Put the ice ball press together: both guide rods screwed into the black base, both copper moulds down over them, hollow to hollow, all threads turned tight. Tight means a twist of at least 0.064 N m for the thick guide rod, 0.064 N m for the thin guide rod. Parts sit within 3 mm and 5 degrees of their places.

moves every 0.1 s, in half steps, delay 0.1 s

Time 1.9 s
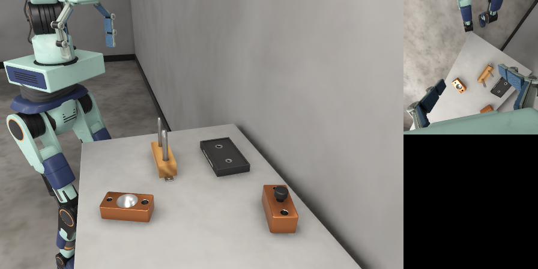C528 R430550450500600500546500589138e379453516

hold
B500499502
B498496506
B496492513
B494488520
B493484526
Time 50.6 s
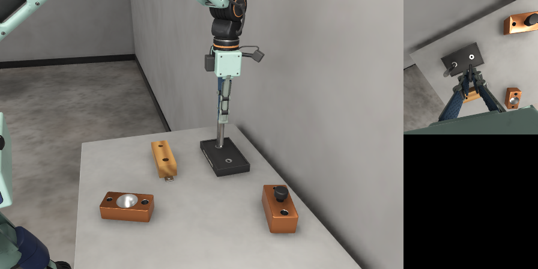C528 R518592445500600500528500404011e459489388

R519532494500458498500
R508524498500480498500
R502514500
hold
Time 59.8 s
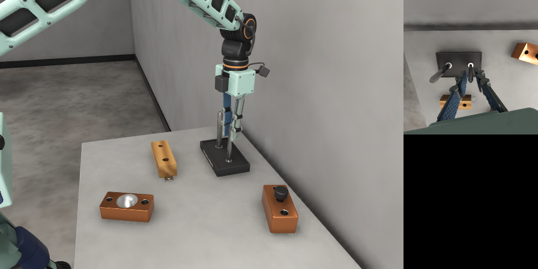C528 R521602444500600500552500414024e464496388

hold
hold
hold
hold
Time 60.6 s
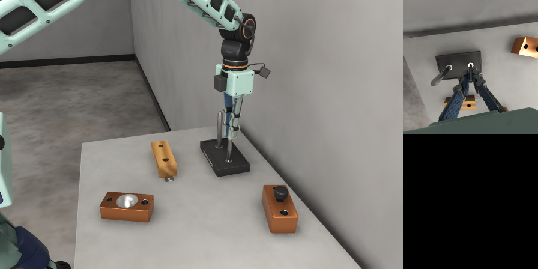C528 R521602444500600501528501404011e462494390

R500500500500606500500
R500500500500610500500
R500500500498610500500
R500500502498610500500
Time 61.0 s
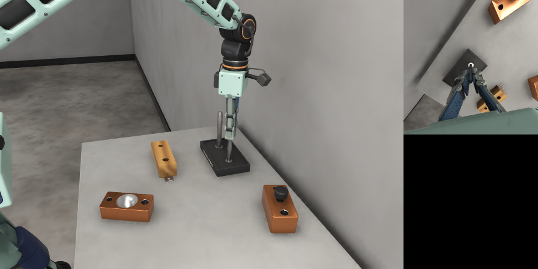C528 R521602444500600501450501413011e459492396

R500500502500610500500
R500500502500610500500
R500500502500612500500
R500500502500610500500
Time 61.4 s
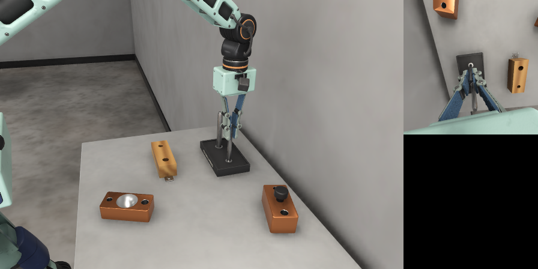C528 R521602444500600501402500478011e456490401

R500500502500610500500
R500500502498610500500
R500500502498612500500
R500500502500612498500
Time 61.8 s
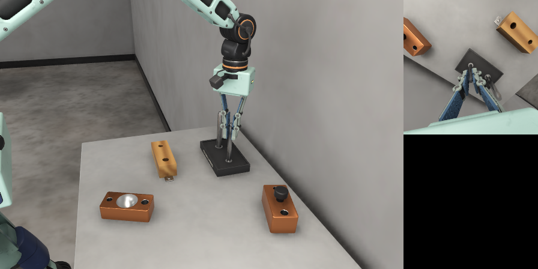C528 R521602444500600500418500557011e453490408

R502500502500610498500
R502500502500610500500
R502500502500610500500
R502500502500612498500
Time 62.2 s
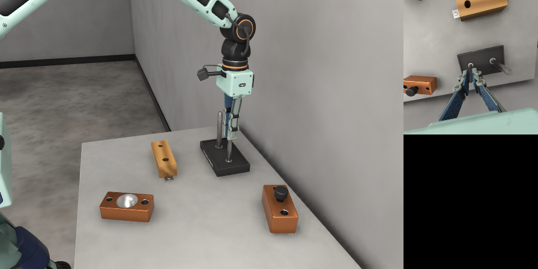C528 R521602444500600501487499599011e450490413

R502500502500610498500
R502502502500612500500
R502502500500610500500
R502502500498610498500
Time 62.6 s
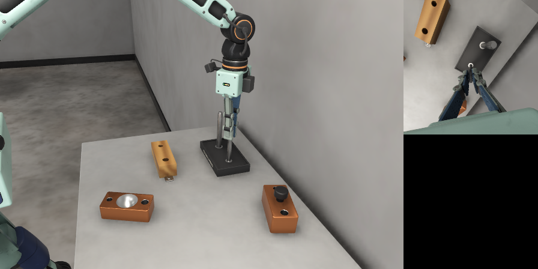C528 R521602444500600501564499577011e447491419

R502502500498612498500
R502502500500610500500
R500502500500612500500
R500502500500610500500
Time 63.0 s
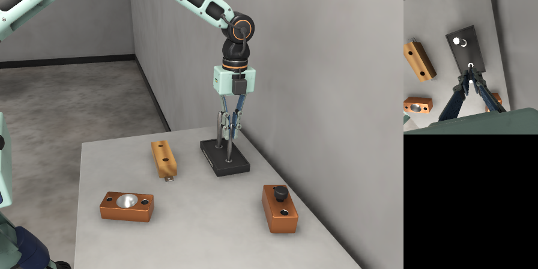C528 R521602444500600501600500505011e445493425

R500502500498612500500
R500502500498610500500
R500502500498604500500
R500502500500594498500
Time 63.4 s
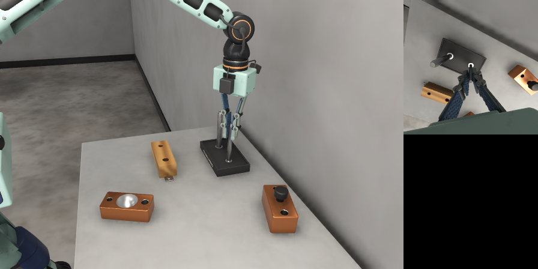C528 R521602444500600501571500430011e442497430

R500502500500566498500
R500502500500530500500
hold
hold
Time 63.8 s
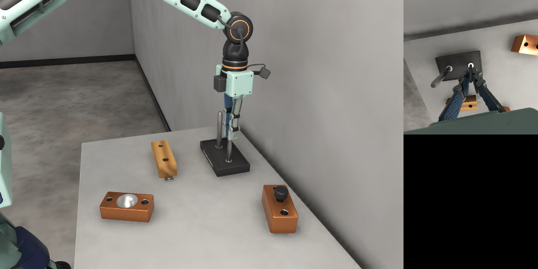C528 R521602444500600501538501408011e441498432

R498502500500500500513
hold
hold
hold
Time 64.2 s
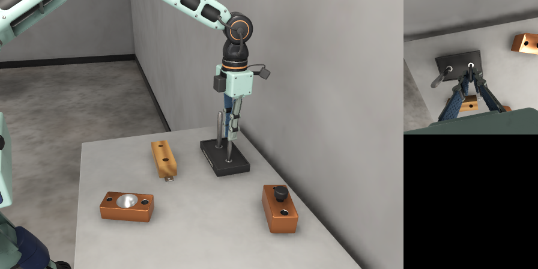C528 R521603444500600501538501408023e441497432

R502498500500494500500
R502498500500466500500
R500500500500432500500
R500500500500408500500
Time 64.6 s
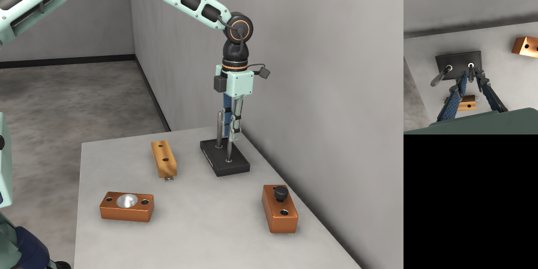C528 R521603444500600501554500416024e442496430

R500500500500396500500
R500498500500392500500e508490482
R500500500500390500500
R500500500500388500500
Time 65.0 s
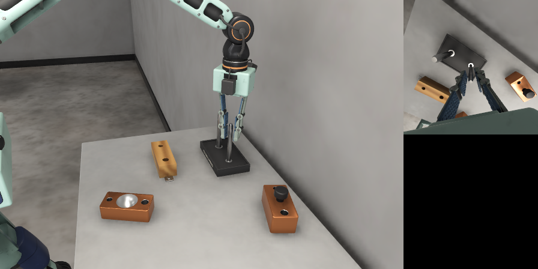C528 R521603444500600500598500478024e444494426

R500498500500390500500
R500498500500390500500
R500500500500388500500
R500500500500388500500
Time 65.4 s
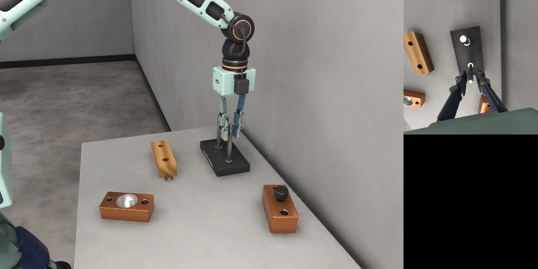C528 R521602444500600500582500557024e447491420

R500500500500390500500
R500500500500390500500
R500500500500388502500
R500500500500390502500
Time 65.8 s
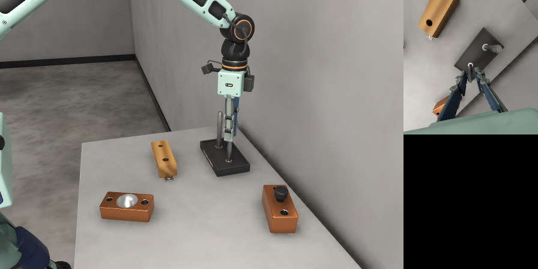C528 R521602444501600500513500599024e450490414

R502500500500390500500
R500498500500390500500
R500500498500388500500
R500500500500388500500
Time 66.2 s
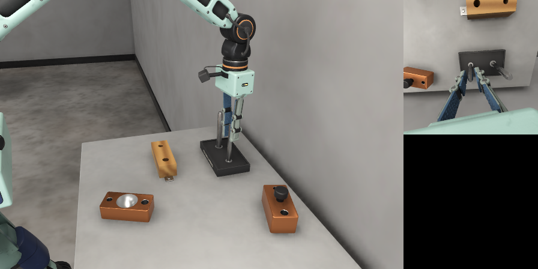C528 R521602444500600500436500576024e453490408

R500500500500390500500
R500500500500390500500
R500500500500390500500
R500500500500388500500
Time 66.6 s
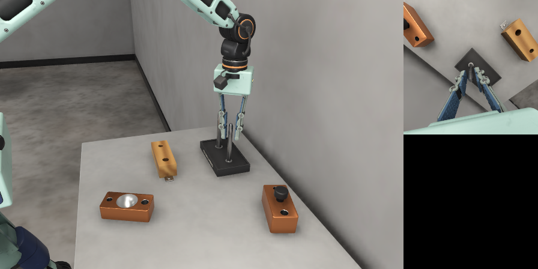C528 R521602444501600500400501504024e456490402

R500500500500390502500
R500500500500390502500
R500500500500390500500
R498502500500390500500
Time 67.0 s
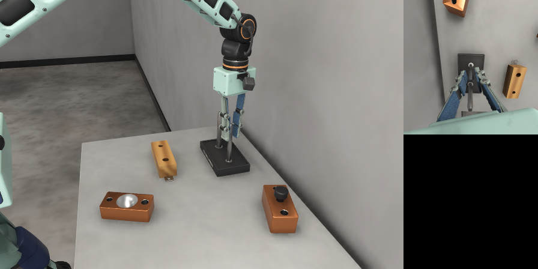C528 R521602444500600500430500429024e459492396

R500502500500390500500
R500500500502388500500
R500500500502390500500
R500500500500402500500
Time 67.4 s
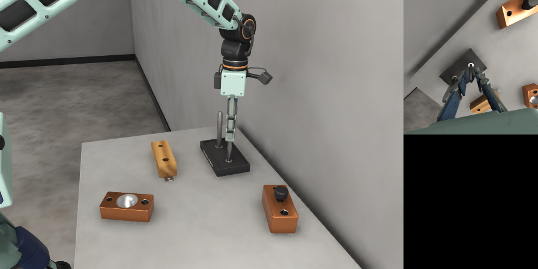C528 R521602444500600501505501400024e462494390

R500500500500418500500
R500500500500452500500
R500500498500484500500
hold
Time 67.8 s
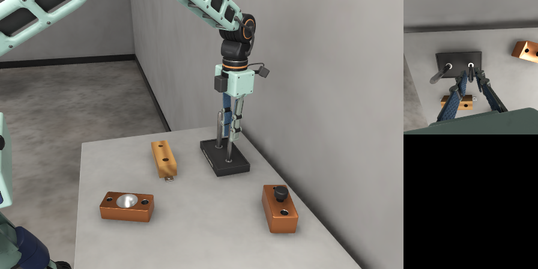C528 R521602444500600500551500414024e464496388

R500500500500500500476
hold
hold
hold
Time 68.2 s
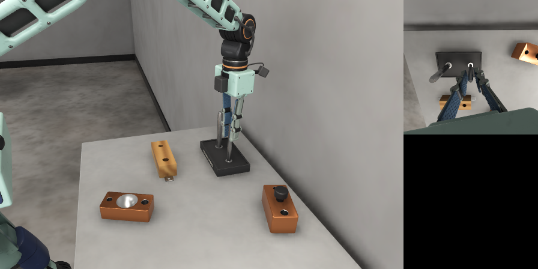C528 R521602444500600500552500414012e464496388

R500500500
hold
R500500500500506500500
R500500500500534500500
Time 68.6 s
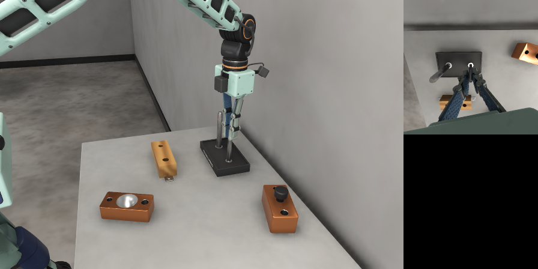C528 R521602444500600500551500414011e464496388

R500500500500568500500
R500500500500592500500
R500500500500604500500
R500500500500610500500
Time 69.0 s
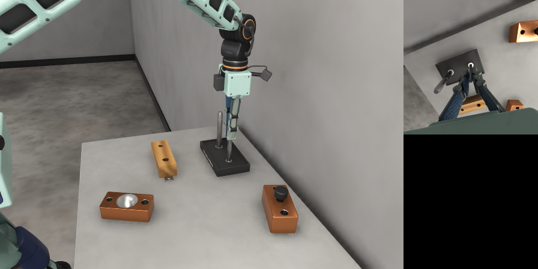C528 R521602444500600501500501400011e461493392

R500500500498610500500
R500500502498610500500
R500500500498610500500
R500500500500610500500
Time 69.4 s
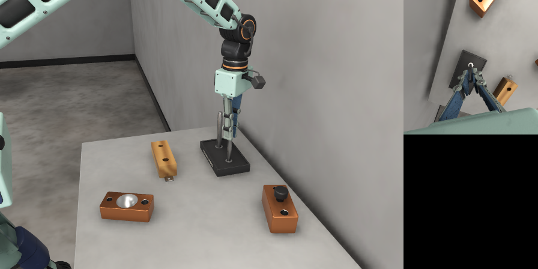C528 R521602444500600501426500432011e458491398

R500500500500610500500
R500500502498612500500
R500500502498610500500
R500502502500610500500
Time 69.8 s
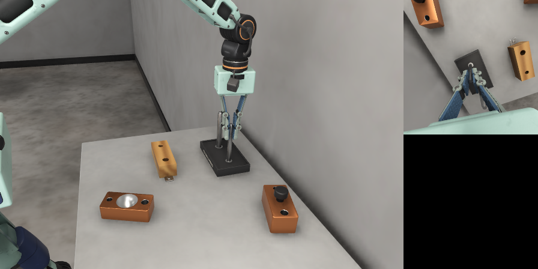C528 R521602444500600500400500509011e455490404

R500502502500612498500
R500502502500612500500
R500502502500612500500
R500502502500610500500
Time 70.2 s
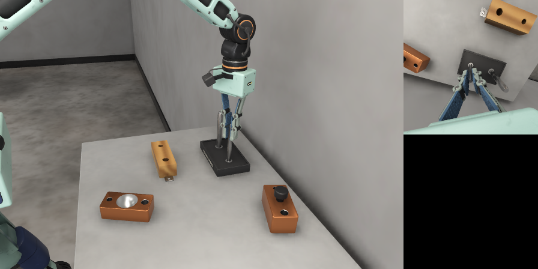C528 R521602444500600501439499580011e452490410

R500502502500610500500
R500502502498610500500
R500502502498610500500
R500502500500610500500
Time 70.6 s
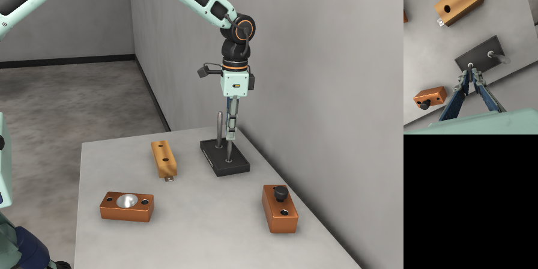C528 R521602444500600500518500598011e449491416

R500502500500610498500
R500502500500610498500
R500502500500610500500
R500502500500610500500
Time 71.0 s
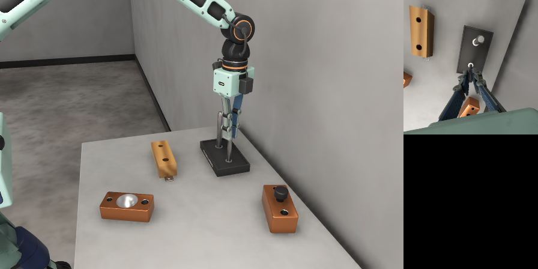C528 R521602444500600501584499553011e446492421

R500502500498610500500
R500502500498610500500
R500502500500610500500
R500502500500612500500
